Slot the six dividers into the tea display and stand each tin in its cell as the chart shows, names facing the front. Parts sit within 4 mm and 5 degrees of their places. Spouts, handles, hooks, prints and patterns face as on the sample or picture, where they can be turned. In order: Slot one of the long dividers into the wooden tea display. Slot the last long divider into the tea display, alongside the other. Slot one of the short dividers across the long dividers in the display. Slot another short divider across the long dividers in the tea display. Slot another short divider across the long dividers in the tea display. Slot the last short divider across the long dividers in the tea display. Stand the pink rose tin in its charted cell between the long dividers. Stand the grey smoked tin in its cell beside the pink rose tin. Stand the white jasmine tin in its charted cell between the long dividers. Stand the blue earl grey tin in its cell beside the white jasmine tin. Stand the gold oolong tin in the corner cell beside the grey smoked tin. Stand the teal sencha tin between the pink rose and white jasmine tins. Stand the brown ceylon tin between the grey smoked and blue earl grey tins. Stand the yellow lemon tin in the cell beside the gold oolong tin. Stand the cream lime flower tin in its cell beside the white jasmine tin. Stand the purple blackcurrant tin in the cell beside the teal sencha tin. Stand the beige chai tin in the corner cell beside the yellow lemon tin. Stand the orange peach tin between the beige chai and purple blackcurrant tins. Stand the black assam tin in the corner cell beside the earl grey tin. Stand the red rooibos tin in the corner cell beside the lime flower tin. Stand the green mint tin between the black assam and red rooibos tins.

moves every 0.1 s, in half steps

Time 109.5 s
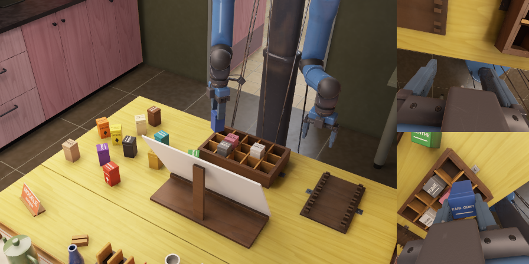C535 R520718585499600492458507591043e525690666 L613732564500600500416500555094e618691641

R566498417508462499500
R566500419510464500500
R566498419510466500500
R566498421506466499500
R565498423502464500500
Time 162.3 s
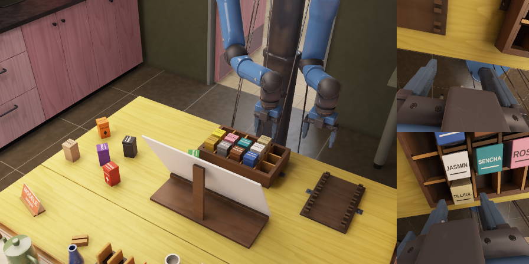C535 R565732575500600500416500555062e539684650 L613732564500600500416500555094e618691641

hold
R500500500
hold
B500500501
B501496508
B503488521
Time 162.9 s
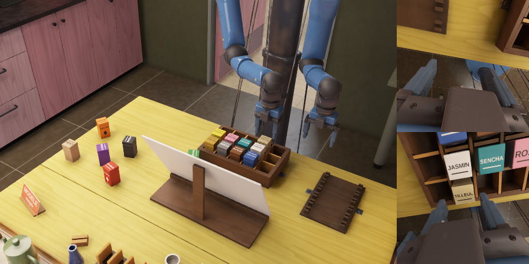C535 R565732574500600500416500554062e539684649 L614732564500600500416500554094e618691642

B505479536
B508471549
B510465559
B511461566
B511459571
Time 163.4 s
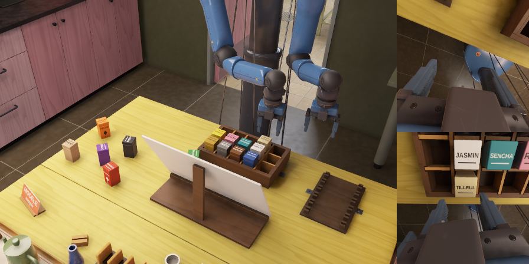C535 R568732578500600500406500534062e528684646 L618732578500600500406500534094e607691653

B512460571
B512462568
B510465562
B508470553
B506477541
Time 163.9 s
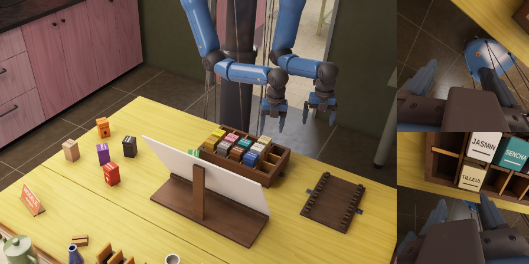C535 R571732582500600500401500511062e516684638 L620732594500600500401500512094e590691665

B504485527
B502493513
hold
hold
L502500500
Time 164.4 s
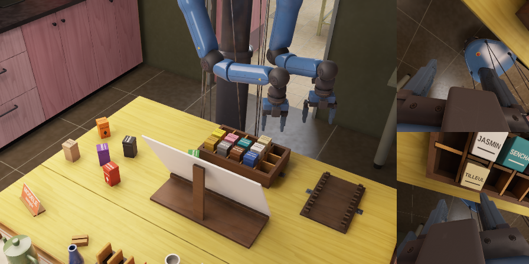C535 R573732582500600500400500508062e514684636 L620732596500600500400500508094e587691667

hold
hold
hold
hold
hold
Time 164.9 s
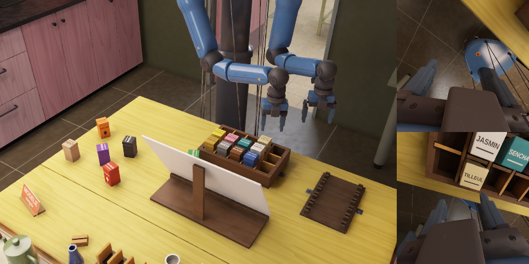C535 R572732582500600500400500508062e514684636 L620732596500600500400500508094e587691667

hold
R486500499500504500500
R466500498500506500500
R444500494500510500500
R428500493500514500500
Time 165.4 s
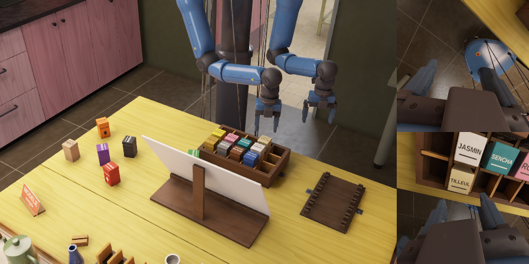C535 R564732582500600500401500514062e510686638 L620732596500600500400500508094e587691667

R412500490500518500500
R401500488500522500500
R396502489500522500500
R394502491500522502500
R392500488500522502500
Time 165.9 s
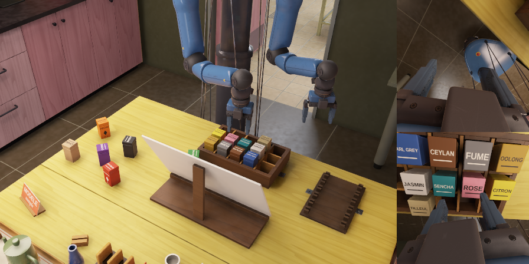C535 R536732579500600500406500533062e496690645 L620732596500600500400500508094e587691667

R390500488500522502500
R390500488500522502500
R392500488500522500500
R392502488500522500500
R392502488500522502500
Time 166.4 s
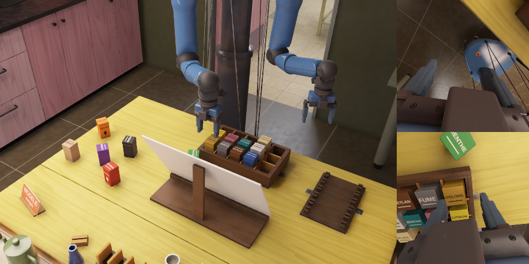C535 R509732577501600500414501551062e488692652 L620732596500600500400500508094e587691667

R393500486500524502500
R391500486502524502500
R390502488502522502500
R393502486500522502500
R393500486500522502500
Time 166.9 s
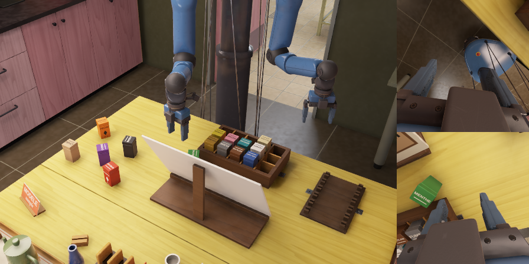C535 R476732574501600500428500570062e485692651 L620732596500600500400500508094e587691667

R391500486500522502500
R391500486500522502500
R391500486500522502500
R391500486500522502500
R391500486500522502500
